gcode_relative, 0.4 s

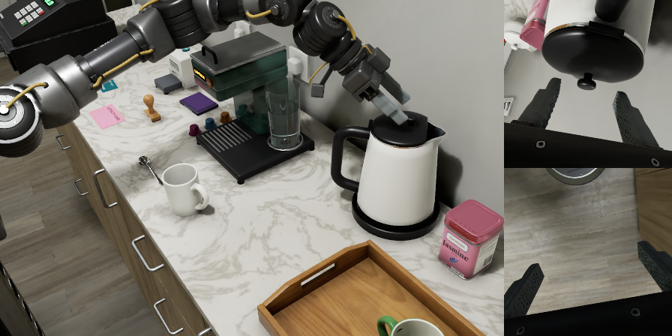R 387 13 1268, 0 0 -100, 0 100 0, 110. L 383 880 1159, 55 47 -69, -64 77 0, 62. Camera 923 264 1649, -70 38 -61, 53 84 -9

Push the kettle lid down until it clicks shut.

T2 G91 G1 X-36.7 Y-30.3 Z64.7 A0.0 B-0.2 C0.1 S94.2
